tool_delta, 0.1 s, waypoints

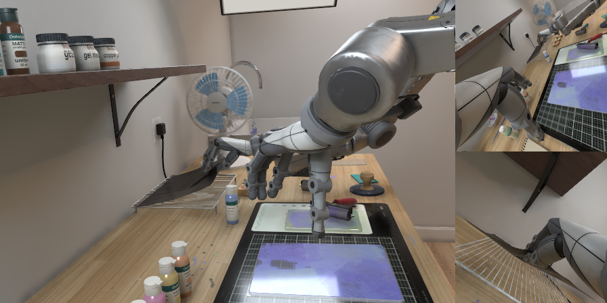R -78 306 1166, -68 73 6, -73 -68 7, 0, tips 17 41 135, 25 53 136, 6 53 136, -11 51 131. L 79 203 542, -9 99 14, 50 17 -85, 104, tips 9 10 133, 25 -110 136, 7 -112 136, -11 -113 131. Camera 406, -1 21 98, 100 7 0

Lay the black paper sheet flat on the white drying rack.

R487501506500501500500t501508498i499497499m500497498r500501500 L500500500500500501499t500500501i500498499m500500500r500500500
